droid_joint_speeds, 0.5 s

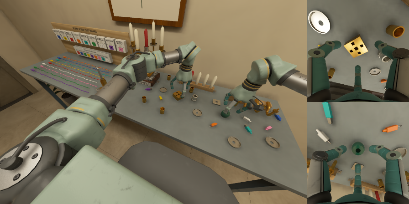R joints 95 29 -95 76 -119 106 103, 594 -185 64, 1 0 -100, 0 100 0, 63, tips 0 -40 147, 34 20 147, -34 20 147. L joints 90 13 -86 57 -130 114 -27, 632 99 61, 0 0 -100, 83 -55 0, 91, tips 0 54 146, 46 -27 146, -46 -27 147. Torso joints 321. Base. Camera 99 34 496, 61 30 -73, 44 -90 0

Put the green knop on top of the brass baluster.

[-0.13, -0.01, 0.01, -0.01, -0.04, -0.11, 0.06, 0.55, 0.000, 0.000, 0.000, 0.000, 0.000, 0.000, 0.000, 0.000, 0.000, -0.13, -0.01, 0.00, -0.04, -0.02, -0.13, 0.06, 0.35, 0.000, 0.000, 0.000, 0.000, 0.000, 0.000, 0.000, 0.000, 0.000, 0.000, 0.000, 0.000, 0.000]
